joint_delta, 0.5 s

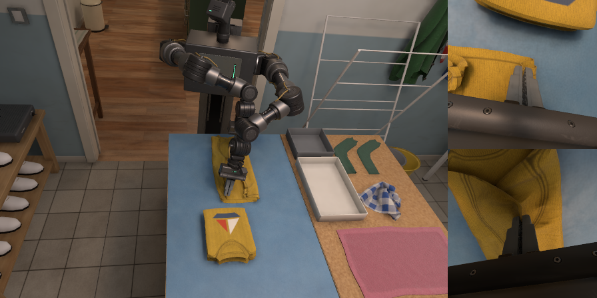R joints 110 -23 -109 83 -69 22 6, 417 131 881, 0 -5 -100, -18 98 -5, 3. L joints 99 13 -115 78 -50 -10 -17, 706 106 852, 48 -12 -87, 9 -98 18, 3. Torso joints 650. Base. Camera 1542 33 1889, -73 3 -68, -7 99 11

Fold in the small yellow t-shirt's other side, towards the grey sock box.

R427497566458403430455498 L493520503512527498485497 T499 B500500500
